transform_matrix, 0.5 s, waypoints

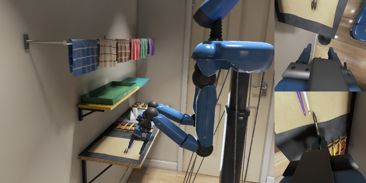R 506 -155 814, 50 -1 -86, 86 -2 50, 10. L 417 230 863, 37 0 -93, -93 0 -37, 59. Base. Camera 106 1441 1468, 24 -95 -22, -97 -25 2
right matrix: 0.024 0.865 0.502 0.506 1.000 -0.020 -0.015 -0.155 -0.003 0.502 -0.865 0.814; gripper: 0.010
left matrix: 0.001 -0.927 0.374 0.417 -1.000 0.000 0.003 0.230 -0.003 -0.374 -0.927 0.863; gripper: 0.059
base: 0.000 0.000 0.000

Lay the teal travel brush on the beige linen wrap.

right matrix: 0.024 0.865 0.501 0.489 1.000 -0.021 -0.011 -0.023 0.001 0.501 -0.865 0.810; gripper: 0.007
left matrix: 0.000 -0.927 0.374 0.417 -1.000 0.000 0.002 0.230 -0.002 -0.374 -0.927 0.863
